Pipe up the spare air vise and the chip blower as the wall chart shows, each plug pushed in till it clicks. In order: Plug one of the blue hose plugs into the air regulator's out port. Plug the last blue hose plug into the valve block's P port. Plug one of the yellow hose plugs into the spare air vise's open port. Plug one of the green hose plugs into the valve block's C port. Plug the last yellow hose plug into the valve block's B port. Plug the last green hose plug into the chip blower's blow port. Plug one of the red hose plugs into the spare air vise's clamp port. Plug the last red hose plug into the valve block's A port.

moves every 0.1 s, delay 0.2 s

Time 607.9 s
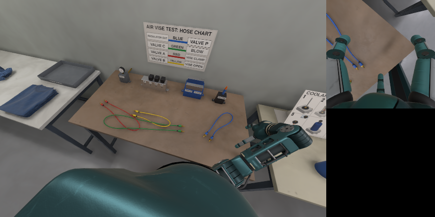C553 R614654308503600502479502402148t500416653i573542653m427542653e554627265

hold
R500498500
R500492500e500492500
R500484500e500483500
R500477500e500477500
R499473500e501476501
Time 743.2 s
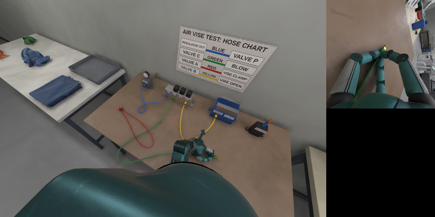C553 R563675295581554476501458409004t500488652i507504650m489506652e498650231

R520477499498492492500
R531478499498487491500
R541482500499482491500
R545489501499479493500i501500500m505497498
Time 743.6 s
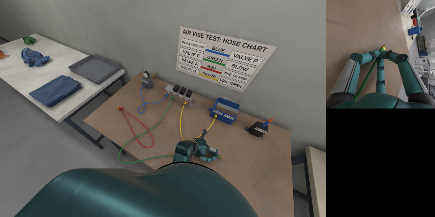C553 R570668294587546483506455411004t500488653i505503650m489506652e496649229

R545494501500477494500
R544497502500477496500t500505498i499500499m506497497
R543497503501477497500
R542498505501476498500t500504498i500500501m505497497
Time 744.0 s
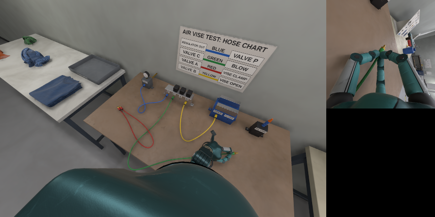C553 R589664295592538510528453416004t500488653i505503650m489506653e493650234

R542498506500476499500
R542498507500476499500
R541499508500477500500
R539501511499477501500t500505498i500500499
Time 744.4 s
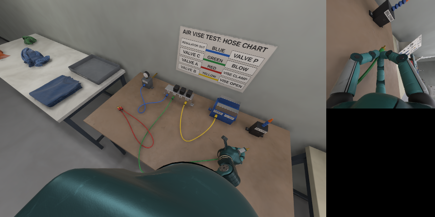C553 R606663298584536540553453430004t500488653i505503651m489506653e509650243

R538502514498477502500i499499499m506497497
R535502516496478504500
R532503518493481506500
R525503517492485507500
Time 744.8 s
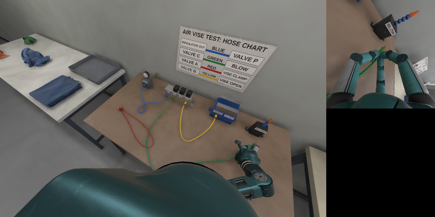C553 R622663303566538565574453452004t500488653i505503650m489506652e536642247

R518503515492488507500
R511502510493492505500
R506500506495495503500
R502500502
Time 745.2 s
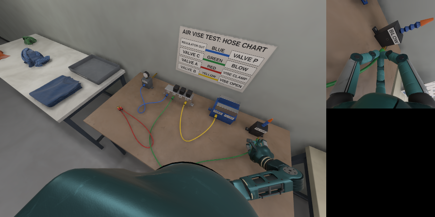C553 R631665310547550573586457474003t500488653i505503650m489506652e555630252

Rt500504498i501500500m505497498
R500501500
hold
hold
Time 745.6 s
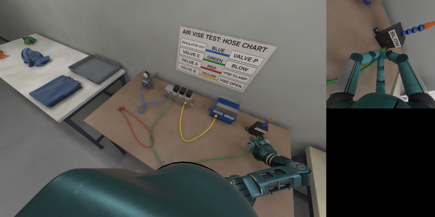C553 R632665311544553572588457477004t500488653i505503650m489506653e557628252

hold
hold
hold
hold
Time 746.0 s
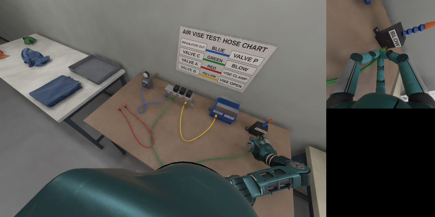C553 R632665311544553572588457477004t500488653i506503650m490506653e557628252

hold
hold
hold
hold
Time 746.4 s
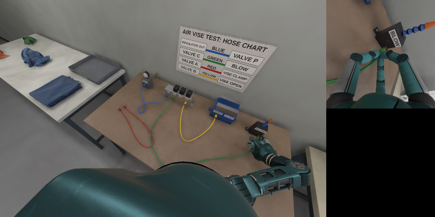C553 R632665311544553572588457477004t500488653i506503650m490506653e557628252

hold
hold
hold
hold
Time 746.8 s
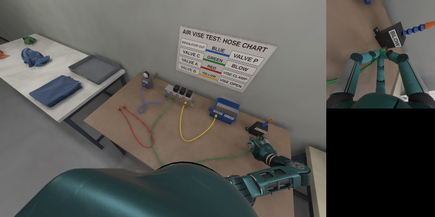C553 R632665311544553572588457477004t500488653i506503650m490506653e557628252

hold
hold
hold
hold
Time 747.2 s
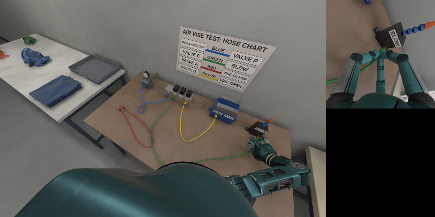C553 R632665311544553572588457477004t500488653i506503650m490506653e557628252

hold
hold
hold
hold
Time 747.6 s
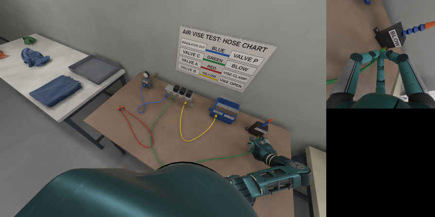C553 R632665311544553572588457477004t500488653i506503650m490506653e557628252

hold
hold
hold
hold
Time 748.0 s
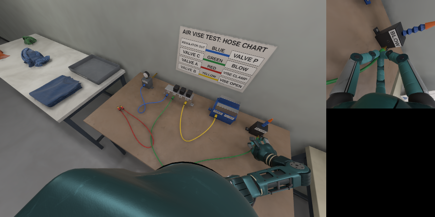C553 R632665311544553572588457477004t500488653i506503650m490506653e557628252

hold
hold
hold
hold
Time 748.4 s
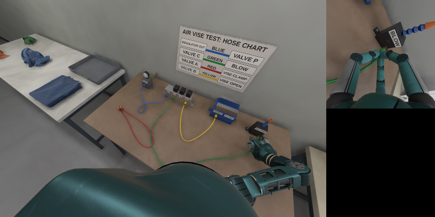C553 R632665311544553572588457477004t500488653i506503650m490506653e557628252

hold
R502498506499496500500
R505496512498492501500
R505496512498493501500
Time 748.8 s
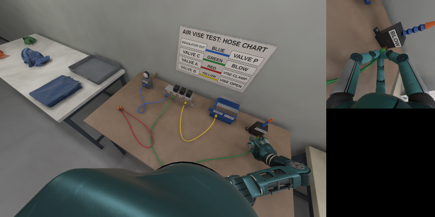C553 R632665311544553572588457478004t500488653i506503650m490506653e559627253

R504499508
R503501505
R504500504
R503500505500502500500
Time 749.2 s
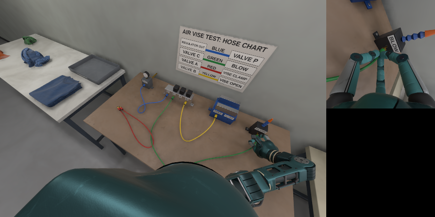C553 R634664316538555574590458485004t500488653i506503650m490506653e564621255

R504499506500503500500
R504499507500503500500
R505499509500503500500
R506500511
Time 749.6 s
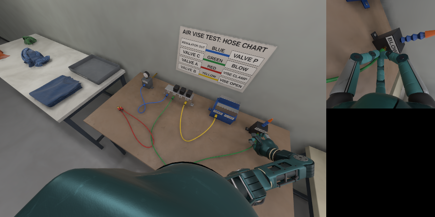C553 R636664318540555573589458483004t500488653i506503650m490506653e565620257

R507500511500501499500
R507499511i499500500
R507499512t500505498m506497497
R506499510i498499499
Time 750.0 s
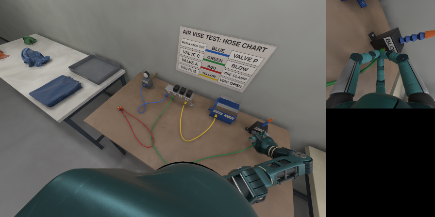C553 R638665320542556572589458481004t500488652i506503650m490506652e566618259

hold
hold
R501498503
R498498499
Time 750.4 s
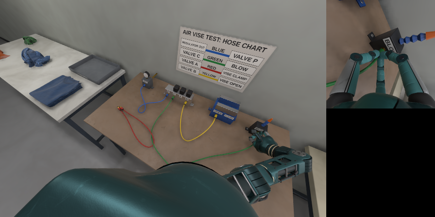C553 R638665321541556572589459481003t500488652i505503650m490506652e567617260

R498499498t500502498i502501500m503498498
Rt500496499i508505502m498501499
R499499498t500492500i511507503m494503500
Rt500492501m493504501
